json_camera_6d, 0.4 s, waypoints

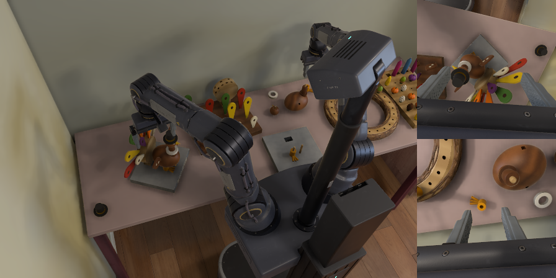R 455 -291 1697, 3 60 80, -98 19 -10, 46. L -171 -3 1235, 1 61 79, -91 34 -25, 110. Base. Camera 1318, 0 -61 -79
{"right": {"position": [0.455, -0.291, 1.697], "rotation": [0.214, 0.776, -0.593, -0.976, 0.191, -0.102], "gripper": 0.046}, "left": {"position": [-0.171, -0.003, 1.235], "rotation": [0.421, 0.718, -0.554, -0.907, 0.337, -0.251], "gripper": 0.110}, "base": [0.000, 0.000, 0.000]}

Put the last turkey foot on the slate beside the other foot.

{"right": {"position": [0.469, -0.280, 1.770], "rotation": [0.398, 0.728, -0.559, -0.918, 0.321, -0.235], "gripper": 0.046}, "left": {"position": [-0.171, -0.003, 1.235], "rotation": [0.421, 0.718, -0.554, -0.907, 0.337, -0.252], "gripper": 0.110}, "base": [0.000, 0.000, 0.000]}
